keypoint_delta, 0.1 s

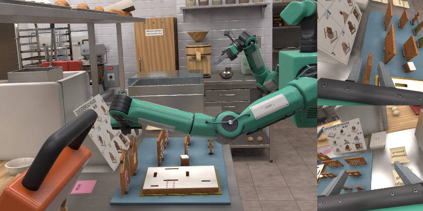R 285 199 2150, -84 53 -12, -6 13 99, 110. L -126 396 1544, 8 63 77, 99 0 -11, 36. Base. Camera 582, -1 19 98, 100 5 0

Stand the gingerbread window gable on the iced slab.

R500500500500500500500500500 L501521504
